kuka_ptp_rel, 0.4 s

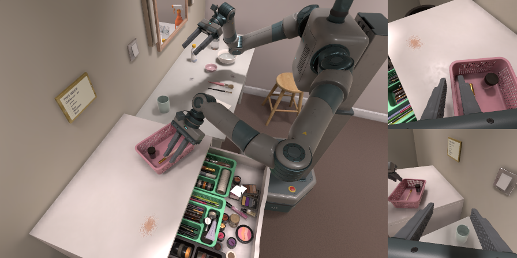R joints 52 18 -29 122 -132 84 18, 657 -2 385, 61 65 -45, 72 -69 -4, 81. L joints 70 66 -73 109 -137 88 97, 660 524 206, 46 42 -78, 78 -62 13, 26. Torso joints 711. Camera 492 1017 949, 9 -66 -75, -99 -14 0

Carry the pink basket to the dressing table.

R: PTP_REL {A1 2.38, A2 -8.50, A3 -6.18, A4 -11.50, A5 -4.44, A6 -1.75, A7 -1.71}
R: GRIP(65.4)
L: PTP_REL {A1 0.07, A2 0.11, A3 0.08, A4 0.06, A5 0.09, A6 0.04, A7 -0.11}
SET_torso({t1 -1.2})
